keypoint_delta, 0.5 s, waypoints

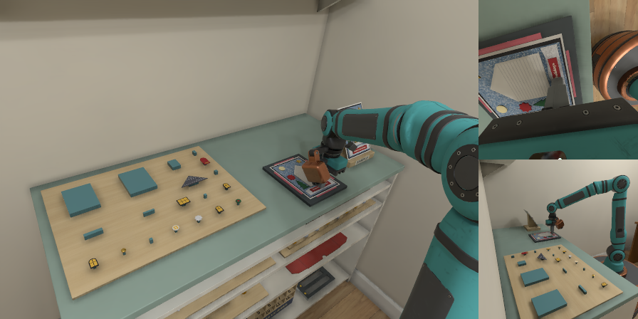R 326 604 805, 0 100 0, 58 0 -81, 0. Camera 1417, 4 55 83, 100 -8 0

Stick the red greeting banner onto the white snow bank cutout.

R481475490479500530523500468
